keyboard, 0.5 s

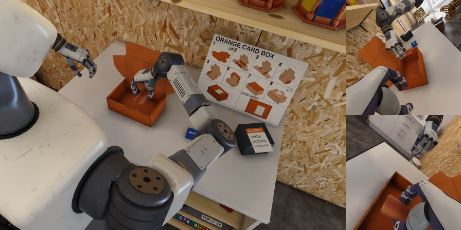R -66 701 691, 0 100 0, -90 0 43, 40, tips 15 17 124, 23 72 125, 6 73 125, -10 42 56, -22 42 51. L -311 666 752, 17 98 -2, -98 17 9, 35, tips 15 -21 124, 24 -72 126, 6 -72 126, -10 -40 66, -22 -39 59. Base. Camera 823, 6 77 64, 100 -8 0

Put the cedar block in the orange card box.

R> d2 f45 w4 x15 L> x1
